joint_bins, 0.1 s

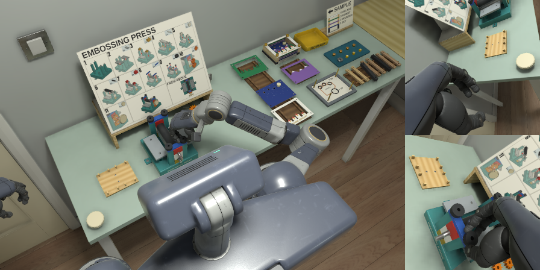R joints 60 70 -75 109 71 -73 7, 478 -172 142, 0 0 -100, 80 60 0, 15, tips 8 30 123, 23 59 124, 3 62 125, -10 41 57, -22 41 52. L joints 72 85 -71 78 112 -85 -53, 482 357 202, 0 0 -100, -50 87 0, 33, tips 15 -23 124, 24 -71 126, 6 -71 126, -10 -40 66, -22 -39 59. Torso joints 528. Base. Camera -151 131 1124, 50 -30 -81, -52 -85 0

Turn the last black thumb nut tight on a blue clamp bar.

126 128 127 133 115 124 150 0 128 128 128 128 128 128 128 128 128 128 128 128 128 128 128 128 128 128 128 128 128 128 89 128 128 128 128 128 128 128 128 128 128 128 128 128 128 128 128 128 128 128
